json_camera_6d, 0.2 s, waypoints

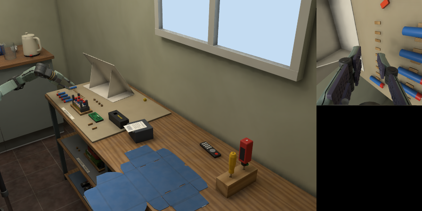R -630 -141 2229, 59 39 71, -57 82 3, 29. Base. Camera 980, -3 -89 -45
{"arm": {"position": [-0.630, -0.141, 2.229], "rotation": [0.571, 0.423, -0.703, -0.573, 0.819, 0.028], "gripper": 0.029}, "base": [0.000, 0.000, 0.000]}

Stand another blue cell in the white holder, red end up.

{"arm": {"position": [-0.645, -0.151, 2.261], "rotation": [0.752, 0.153, -0.642, -0.447, 0.834, -0.324], "gripper": 0.029}, "base": [0.000, 0.000, 0.000]}
